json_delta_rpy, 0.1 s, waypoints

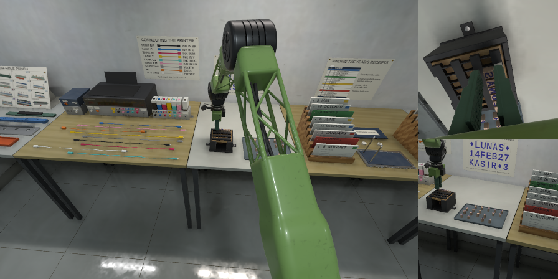R 949 223 99, 0 -1 -100, 100 -1 0, 17. Base. Camera 25 201 794, 76 5 -64, 7 -100 0

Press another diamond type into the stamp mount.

{"arm": {"position": {"x": 1.7, "y": -23.9, "z": 28.0}}, "base": {"forward": 0.0, "left": -0.7, "turn_left": 0.0}}
